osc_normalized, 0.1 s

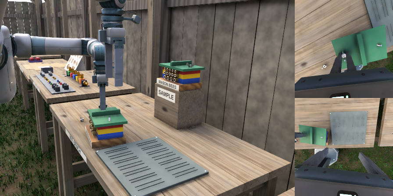R 481 -362 321, 0 0 -100, 0 -100 0, 128. L 503 -34 113, 0 0 -100, -13 -99 0, 17. Base. Camera 289 -1192 495, 34 90 -28, 94 -35 2

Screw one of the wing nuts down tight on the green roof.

[0.000, 0.000, 0.000, 0.000, 0.000, 0.000, -1.00, 0.000, 0.000, 0.000, 0.001, 0.000, -0.054, 0.89, 0.000, 0.000, 0.000]
